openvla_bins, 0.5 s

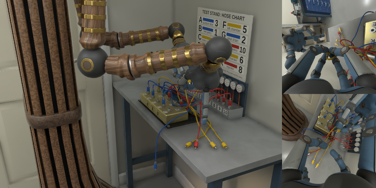R 215 -25 1155, -7 39 92, 99 -7 11, 18, tips 0 -19 163, 143 0 160, 0 19 163, -145 0 158. L 202 -68 1252, 12 83 -55, -74 44 51, 9, tips 0 13 178, 15 0 179, 0 -15 178, -14 0 178. Camera 1485, -3 -93 -38

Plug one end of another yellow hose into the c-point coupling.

128 140 125 117 137 134 24 128 128 128 127 128 129 128 128 128 128 128 128 125 128 132 135 138 128 0 128 128 128 128 128 128 128 128 128 128 128 128
